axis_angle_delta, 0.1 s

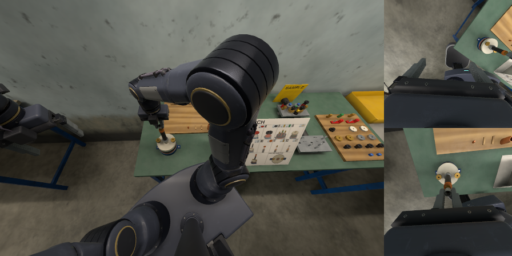R 377 -73 263, 0 0 -100, -49 -87 0, 16. L 384 226 409, 0 0 -100, 0 -100 0, 110. Base. Head -32 59. Camera 30 -35 764, 44 -27 -86, -52 -85 0

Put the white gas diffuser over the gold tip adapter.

right position: 0.0 0.0 -0.3; rotation: 0.55 0.83 -0.08 0.1; gripper: 1.1
left position: 0.0 0.0 0.0; rotation: 0.35 -0.94 0.00 0.1
base: 0.0 0.0 0.0
head: 0.1 0.0
